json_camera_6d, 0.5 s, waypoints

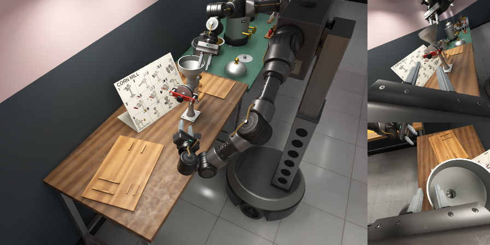R 97 -274 1438, -27 96 7, -92 -27 28, 30. L 9 14 1268, -3 -69 72, 73 48 48, 42. Base. Camera 1155, -1 -72 -69
{"right": {"position": [0.097, -0.274, 1.438], "rotation": [-0.292, -0.010, -0.956, -0.919, -0.275, 0.284], "gripper": 0.030}, "left": {"position": [0.009, 0.014, 1.268], "rotation": [0.678, -0.544, -0.495, 0.735, 0.476, 0.484], "gripper": 0.042}, "base": [0.000, 0.000, 0.000]}

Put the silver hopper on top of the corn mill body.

{"right": {"position": [0.116, -0.332, 1.441], "rotation": [-0.298, -0.008, -0.954, -0.919, -0.269, 0.289], "gripper": 0.030}, "left": {"position": [0.009, 0.014, 1.268], "rotation": [0.678, -0.544, -0.495, 0.735, 0.476, 0.484], "gripper": 0.042}, "base": [0.000, 0.000, 0.000]}
